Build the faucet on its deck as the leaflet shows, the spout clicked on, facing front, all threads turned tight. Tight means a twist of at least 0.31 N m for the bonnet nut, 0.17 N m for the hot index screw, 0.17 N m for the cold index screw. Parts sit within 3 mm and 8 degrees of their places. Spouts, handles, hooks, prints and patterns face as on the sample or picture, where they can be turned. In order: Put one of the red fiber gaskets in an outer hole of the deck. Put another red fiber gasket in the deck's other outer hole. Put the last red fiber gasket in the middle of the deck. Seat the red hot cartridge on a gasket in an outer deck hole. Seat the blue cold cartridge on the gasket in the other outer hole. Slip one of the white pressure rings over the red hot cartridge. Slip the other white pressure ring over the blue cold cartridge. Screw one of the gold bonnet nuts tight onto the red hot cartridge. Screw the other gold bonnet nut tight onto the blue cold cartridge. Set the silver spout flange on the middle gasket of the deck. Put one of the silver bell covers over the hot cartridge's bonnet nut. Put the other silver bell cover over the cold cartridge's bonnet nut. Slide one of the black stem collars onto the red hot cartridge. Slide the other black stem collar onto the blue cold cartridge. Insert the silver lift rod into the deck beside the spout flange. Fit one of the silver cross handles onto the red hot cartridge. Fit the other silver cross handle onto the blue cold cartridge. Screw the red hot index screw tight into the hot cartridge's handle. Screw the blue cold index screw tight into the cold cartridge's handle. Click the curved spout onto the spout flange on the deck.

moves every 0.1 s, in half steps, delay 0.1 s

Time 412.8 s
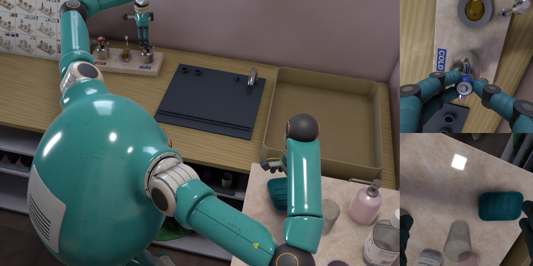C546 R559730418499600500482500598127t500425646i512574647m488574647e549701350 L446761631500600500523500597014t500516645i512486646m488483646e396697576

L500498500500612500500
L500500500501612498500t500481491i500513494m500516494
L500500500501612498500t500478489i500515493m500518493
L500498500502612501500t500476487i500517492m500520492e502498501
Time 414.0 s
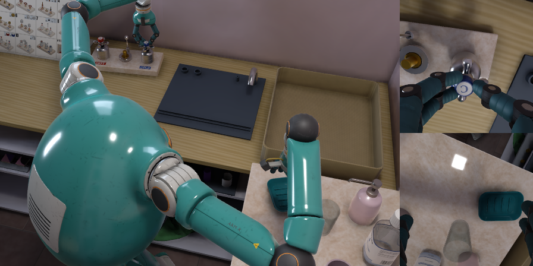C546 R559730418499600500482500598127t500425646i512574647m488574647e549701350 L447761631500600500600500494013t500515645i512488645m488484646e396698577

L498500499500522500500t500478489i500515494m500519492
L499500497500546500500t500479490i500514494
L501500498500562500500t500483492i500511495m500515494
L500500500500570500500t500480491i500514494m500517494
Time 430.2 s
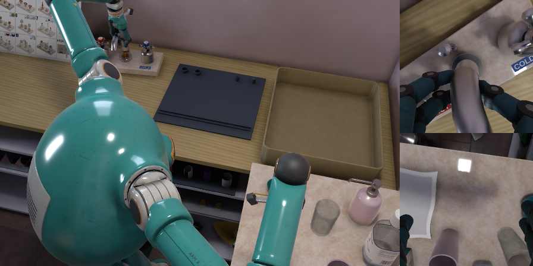C546 R549730389499600500507500600127t500425646i512574647m488574647e522701326 L422764632500600507573505431017t500518644i512479646m488488645e393675568

L501504498
L500504500497500503500
hold
hold
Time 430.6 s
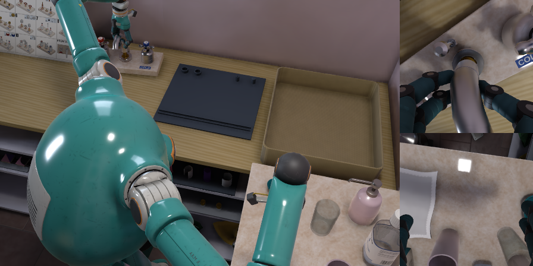C546 R549730389499600500507500600127t500425646i512574647m488574647e522701326 L422765632494600503572506431017t500518644i512479646m488488645e395677570

hold
hold
L498498499500502500500
L498502499
L498506499
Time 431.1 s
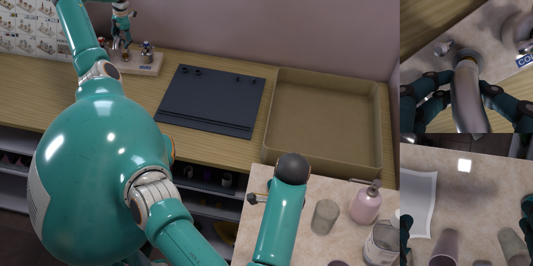C546 R549730389499600500507500600127t500425646i512574647m488574647e522701326 L422765632494600503572507431017t500518644i512479646m488488645e395677569

L500510500i500529486m500518492
L500510500
L500510500
L500508500
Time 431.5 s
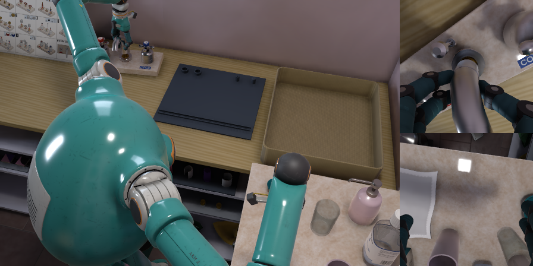C546 R549730389499600500507500600127t500425646i512574647m488574647e522701326 L421767632494600503572507431017t500518644i512479646m488489645e396677570

L500510500
L500510500
L500510500
L500510500
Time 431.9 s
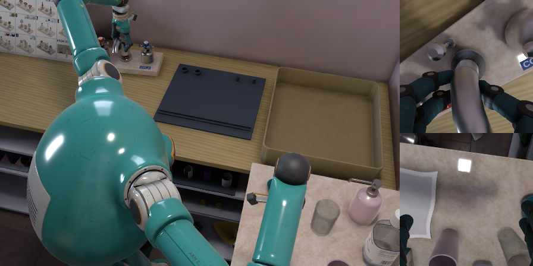C546 R549730389499600500507500600127t500425646i512574647m488574647e522701326 L421769632494600503572506431017t500518644i512479646m488489645e396678571

L500510500
L500508500
L500508500
L500512500
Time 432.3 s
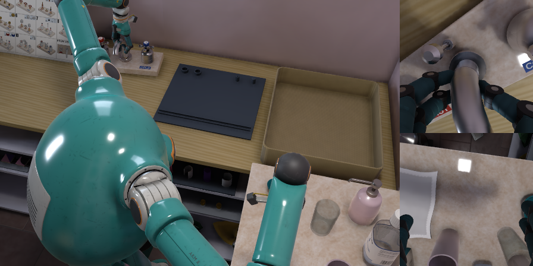C546 R549730389499600500507500600127t500425646i512574647m488574647e522701326 L421771632494600503572507431017t500518644i512479646m488489645e397679571

L500514500500500500500
L500500500
hold
hold
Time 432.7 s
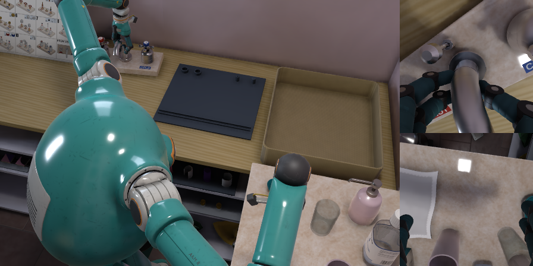C546 R549731389499600500507500600127t500425646i512574647m488574647e522701326 L422771632493600503572507431017t500518644i512479646m488489645e396679571

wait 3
Lt500483493i500517494m500510496
Lt500498500i500502500m500501500
Lt500501500i500499500m500499500
Lt500502500i500498500m500497500
Lt500503500i500497500m500496500
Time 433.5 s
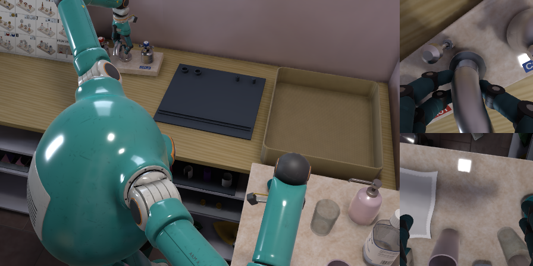C546 R549730389499600500507500600127t500425646i512574647m488574647e522701326 L421771632494600503572507431021t500521645i512477646m488487646e396679571

Lt500507500i500493500m500489500
Lt500517500i500485500m500478500
Lt500515500i500489500m500481501
Lt500509500i500494500
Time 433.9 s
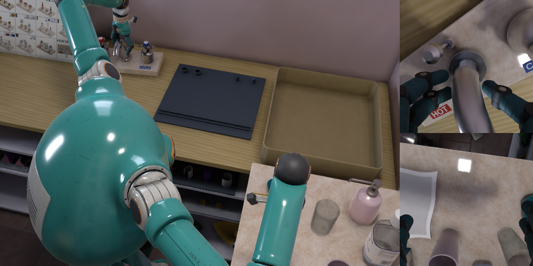C546 R549730389499600500507500600127t500425646i512574647m488574647e522701326 L421771632494600503572507431049t500534645i512466646m488470646e396679571

Lt500502500
hold
hold
L500484500
L500464500
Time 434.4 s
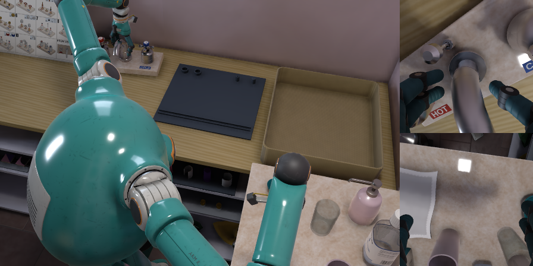C546 R549730389499600500507500600127t500425646i512574647m488574647e522701326 L421771632494600503572507431054t500536645i512465646m488465647e396678571

L500444500
L500434500
L499424502
L499418502
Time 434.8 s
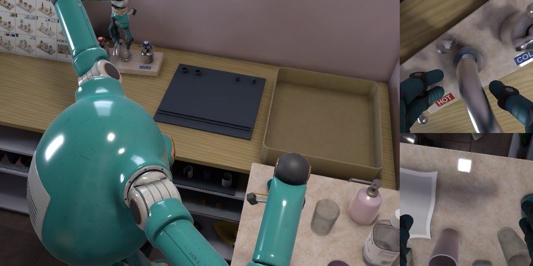C546 R549730389499600500507500600127t500425646i512574647m488574647e522701326 L421758632494600503572507431054t500536645i512465646m488465647e394674567

L500420500
L500428500
L500444500
L499458502
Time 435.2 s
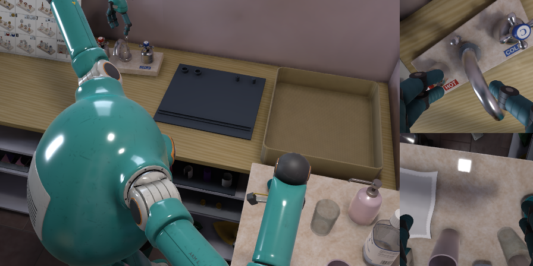C546 R549730389499600500507500600127t500425646i512574647m488574647e522701326 L421742632494600503572507431054t500536645i512465646m488465647e392671565

L500478500
L500492500
hold
hold
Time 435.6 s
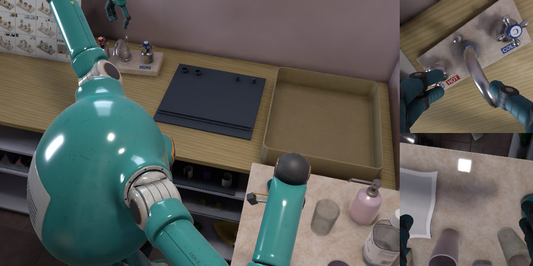C546 R549730389499600500507500600127t500425646i512574647m488574647e522701326 L421737632494600503572507431054t500536645i512465646m488465647e392670564

hold
L500502500
hold
L500504500
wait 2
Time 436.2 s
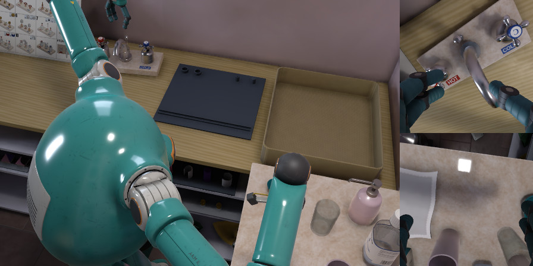C546 R549730389499600500507500600127t500425646i512574647m488574647e522701326 L421738632494600503572507431054t500536645i512465646m488465647e392670564

hold
hold
hold
hold
